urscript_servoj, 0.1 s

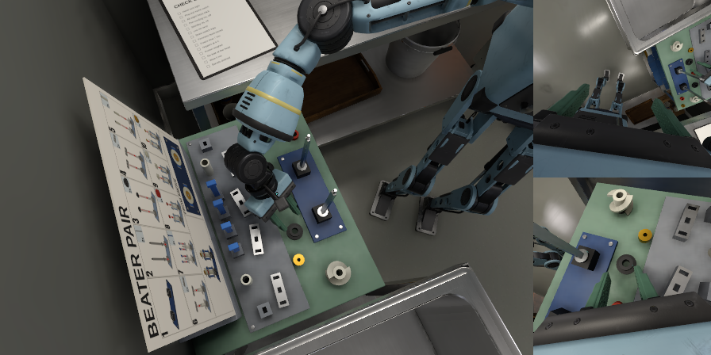R joints 55 67 -70 60 128 -62 -100, 437 -503 824, 20 56 -81, 94 -33 0, 42. L joints 118 0 -71 85 -74 110 -90, 360 -61 1255, 0 0 -100, 0 -100 0, 110. Torso joints 503. Base. Camera 623 -480 1629, -31 -13 -94, -34 94 -1
servoj([0.9661, 1.1653, -1.2233, 1.0474, 2.2303, -1.0748, -1.7489]) # right
rq_move(158) # right
servoj([2.0606, 0.0014, -1.2372, 1.4784, -1.2901, 1.9207, -1.5667]) # left
rq_move(0) # left
set_torso([0.503])
set_base([0.000, 0.000, 0.0000])

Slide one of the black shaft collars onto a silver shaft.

servoj([0.9784, 1.1515, -1.2236, 1.0284, 2.2202, -1.1002, -1.7659]) # right
set_base([0.000, 0.000, -0.0002])
